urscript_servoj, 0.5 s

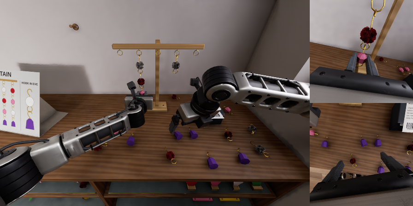R joints 74 69 -69 136 72 -90 -115, 376 -240 931, 34 0 -94, -1 -100 0, 110. L joints 67 0 -84 72 -12 -52 -95, 622 -140 942, 92 -35 -17, -35 -94 0, 26. Torso joints 358. Base. Head -19 35. Camera 123 -29 1248, 77 -27 -58, -33 -94 0
servoj([1.2925, 1.1984, -1.1995, 2.3739, 1.2631, -1.5757, -2.0035]) # right
rq_move(0) # right
servoj([1.1673, -0.0083, -1.4736, 1.2613, -0.2155, -0.9014, -1.6659]) # left
rq_move(195) # left
set_torso([0.358])
set_base([0.000, 0.000, 0.0000])
set_head([-0.3392, 0.6162])

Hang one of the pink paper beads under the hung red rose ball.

servoj([1.1512, -0.0067, -1.4802, 1.2612, -0.2368, -0.9018, -1.6517]) # left
rq_move(203) # left
set_base([0.000, 0.000, -0.0002])
